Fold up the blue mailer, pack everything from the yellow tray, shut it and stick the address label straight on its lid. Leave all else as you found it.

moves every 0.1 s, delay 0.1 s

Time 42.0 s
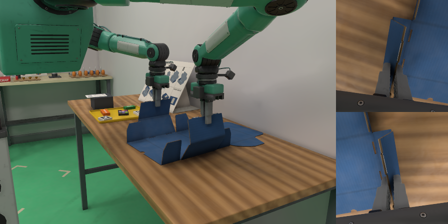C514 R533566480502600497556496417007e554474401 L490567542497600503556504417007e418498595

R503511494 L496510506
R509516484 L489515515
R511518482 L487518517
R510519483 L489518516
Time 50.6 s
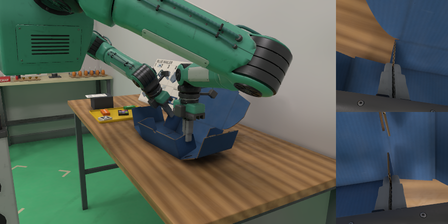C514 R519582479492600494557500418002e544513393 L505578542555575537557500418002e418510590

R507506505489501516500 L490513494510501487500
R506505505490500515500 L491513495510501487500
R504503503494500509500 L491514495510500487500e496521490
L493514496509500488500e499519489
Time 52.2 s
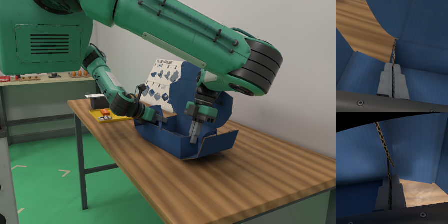C514 R522584481473594481556500417002e543514401 L500583539575544550556499417002e414523585

hold
hold
R500500500 L500507502500500502500
R502492502
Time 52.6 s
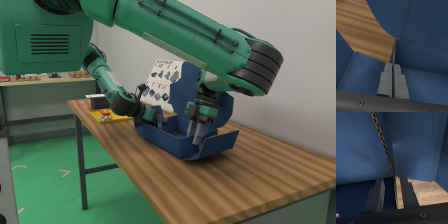C514 R522584481472594481556501417026e543514401 L500582539574544550556499417002e414522585

R507477505
R510469506501500497500
R510471504504500493500
R508478502507500489494
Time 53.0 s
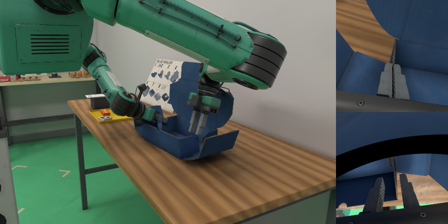C514 R525574483475595483557500418026e545511401 L500582539574544550556499417002e414522585

R507485500509500487500
R506490499510500485493
R506491497511500484500
R507491496511500485496e502491480
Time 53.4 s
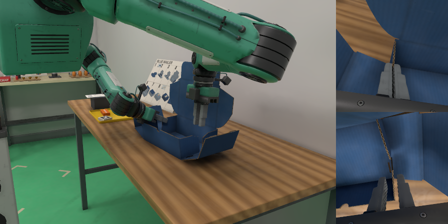C514 R528568483495600496556500417018e546507395 L500582539574544550556499417002e414522585

R509492494511500485500
R516493486508500488500
R524494473505500493500
R531496463501500498500
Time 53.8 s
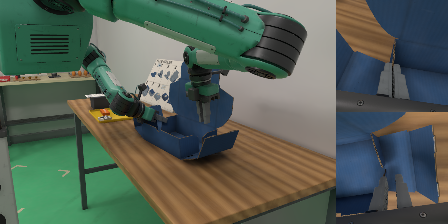C514 R535565476515598511556500417014e546502380 L500582539574544550556499417002e414523585

R533499459498500502500
R532504462497500504503
R528510467498500503500e493489472
R520521478499500501497
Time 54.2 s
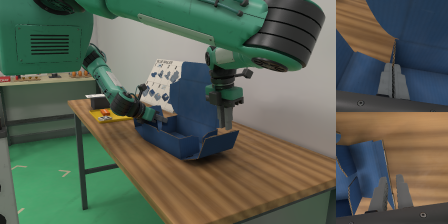C514 R548566461512599509557500418017e544498367 L500582539574544550556499417002e414522585

R509534490
R501542498
R498544501
R498534500
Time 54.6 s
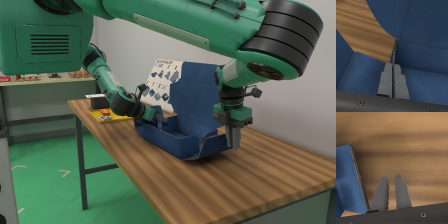C514 R551584457511599508557500418012e541503364 L500582539574544550556499417002e414523585

R499515500
hold
hold
hold
hold
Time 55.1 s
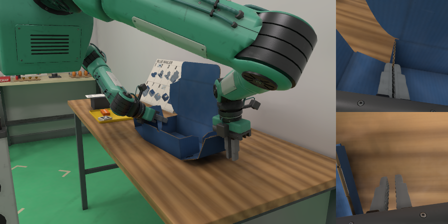C514 R551588457512599508556500417012e540505365 L500582539574544550556499417002e414523585

hold
R499499501
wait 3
R497501505500500500524
R495502510500500500540e503503511
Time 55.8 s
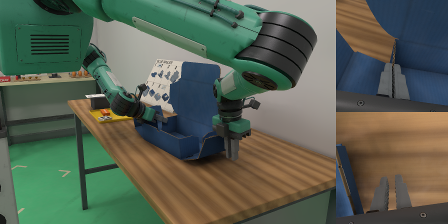C514 R551588458512599508556500417027e541505366 L500582539574544550556499417002e414523585

R494502511500500500534e504502512
R494501512500499500500
R493495513
R492487516
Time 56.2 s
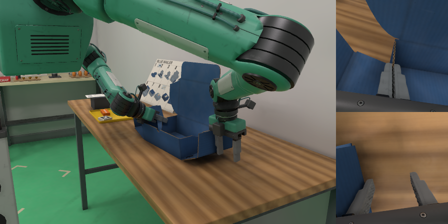C514 R549587462511599508557500418059e542506370 L500582539574544550556499417002e414523585

R491480520503500496500
R491476522505500492500
R490475525507500489500
R490474527509500488500 L500507501
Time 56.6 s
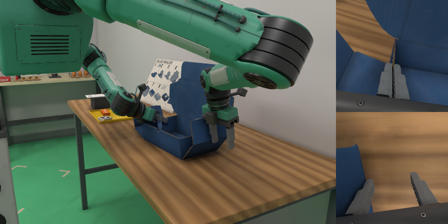C514 R545578471521597514557500418060e543506373 L500582539574544551557499418002e414523585

R486479528506500492500
R482486528e505504527
R480493529e504506531
R481501527e501510530
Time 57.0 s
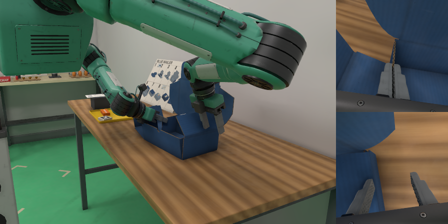C514 R539572481528594519557500418060e544507380 L500582539574544551557499418002e414523585

R485513520501500500500e498513523
R491525511501500498500
R495532505505500494500
R498533501508500489477
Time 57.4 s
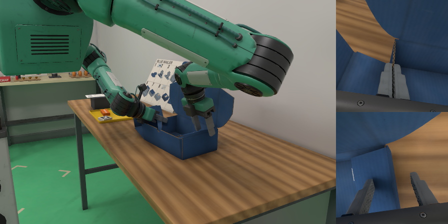C514 R534580489532592523557500418061e543515390 L500582539574544550557499418002e414523585

R499528498506500491500
R499522498503500495460
R501522496500500497475e496507500
R502525494499500498500
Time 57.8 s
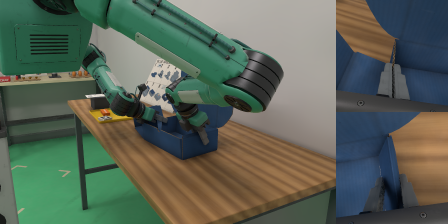C514 R533587490541586530557501418023e540520389 L500582539575544550556499417002e414522585

R501524496
R501522497498500502490
R501515497498500502481
R500514498
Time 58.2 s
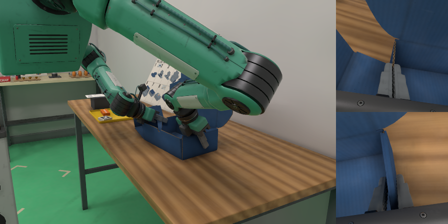C514 R534590489542586530557501418012e539521388 L500582539574544550556499417002e414523585

R499519500
R498524500
R498525500
hold
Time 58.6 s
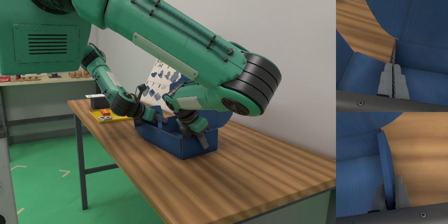C514 R534591489543585530557500418010e538522388 L500583539574544550556499417002e414523585

hold
hold
R498522501498500502515
hold
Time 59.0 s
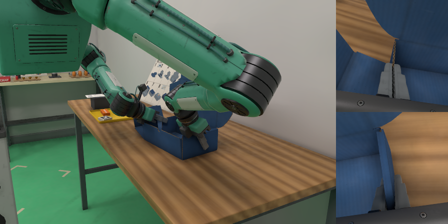C514 R534591489543585530557500418009e538522388 L500583539574544550556499417002e414523585

hold
R498521501
R499518501499500501490
hold
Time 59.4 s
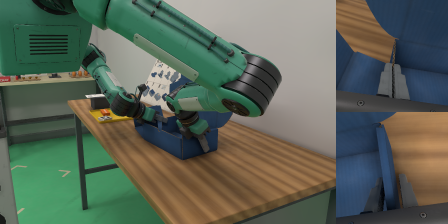C514 R533593489539588529558502418024e539521388 L500583539574544550556499417002e414523585

hold
hold
hold
hold
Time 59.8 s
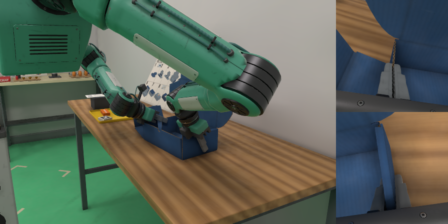C514 R533593489539588527557500418011e539522389 L500583539574544550556499417002e414523585

hold
R501506502502500498504
R501500502
hold
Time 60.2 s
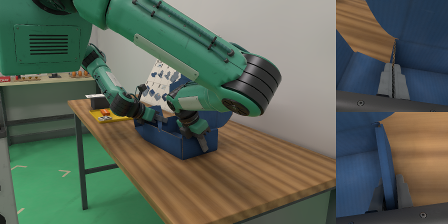C514 R533593489539588528557501418015e539522389 L500583539574544551556499417002e414523585

R501503501501500497500
R501504501500500497497
R501504500500501498490
R500504501501500499494
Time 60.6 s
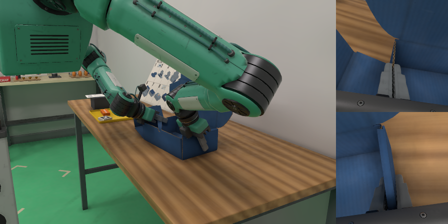C514 R534592489540587527557500418009e539522389 L500583539574544551557499418002e414523585

hold
R500510501
R500515501
R500517501
R500517501501500499495
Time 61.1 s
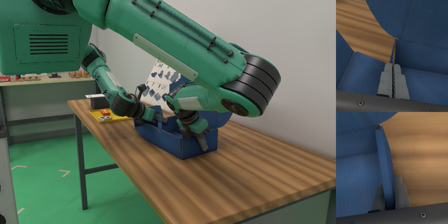C514 R534592489540587528557500418009e538522389 L500583539574544551557499418002e414523585

hold
hold
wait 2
R499516501501499499514
Re498504502
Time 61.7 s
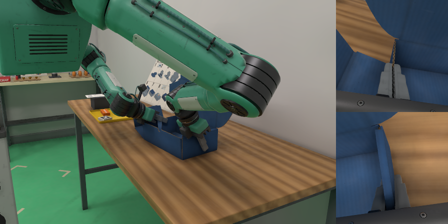C514 R534592489540587528557500418009e538522389 L500583539574544551557499418002e414523585

R500514501501500498488
hold
hold
hold
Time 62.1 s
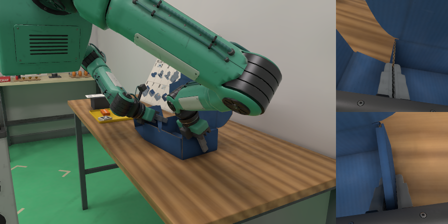C514 R533593489539588527557500418011e539521389 L500583539574544551557499418002e414523585

hold
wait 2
R501516501
R500519501
R500520501
